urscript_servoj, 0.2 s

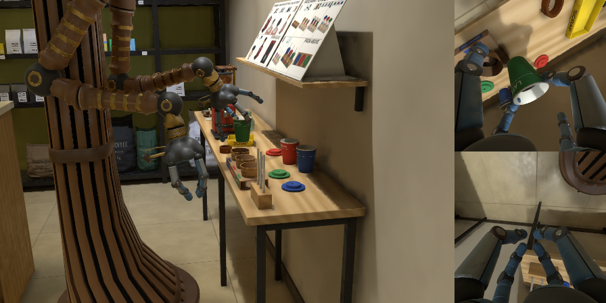R joints 8 -42 13 126 2 -70 -61, 257 -399 69, 20 -19 -96, 71 71 1, 25, tips 0 -22 179, 23 0 179, 0 23 179, -23 0 179. L joints -27 -15 -8 121 -31 -83 -40, 510 96 189, 57 20 -80, -33 95 0, 70, tips 0 44 177, 116 0 177, -1 -46 178, -115 0 177. Torso joints 600. Base. Camera 149 -1730 578, 16 95 -27, 99 -17 -2
servoj([0.1341, -0.7306, 0.2234, 2.2008, 0.0268, -1.2286, -1.0730]) # right
rq_move(222) # right
set_thumb([0.000, -0.022, 0.179]) # right
set_index([0.023, 0.000, 0.179]) # right
set_middle([0.000, 0.023, 0.179]) # right
set_ring([-0.023, 0.000, 0.179]) # right
servoj([-0.4722, -0.2587, -0.1361, 2.1195, -0.5457, -1.4507, -0.6924]) # left
rq_move(163) # left
set_thumb([0.000, 0.044, 0.177]) # left
set_index([0.116, 0.000, 0.177]) # left
set_middle([-0.001, -0.046, 0.178]) # left
set_ring([-0.115, 0.000, 0.177]) # left
set_torso([0.600])
set_base([0.000, 0.000, 0.0000])

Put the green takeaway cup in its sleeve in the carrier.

servoj([0.1340, -0.7306, 0.2241, 2.2003, 0.0282, -1.2281, -1.0738]) # right
rq_move(221) # right
set_index([0.024, 0.000, 0.179]) # right
set_middle([0.000, 0.024, 0.179]) # right
servoj([-0.5016, -0.1279, -0.2370, 2.0206, -0.6193, -1.5936, -0.5235]) # left
rq_move(183) # left
set_thumb([0.000, 0.027, 0.170]) # left
set_middle([-0.002, -0.018, 0.167]) # left
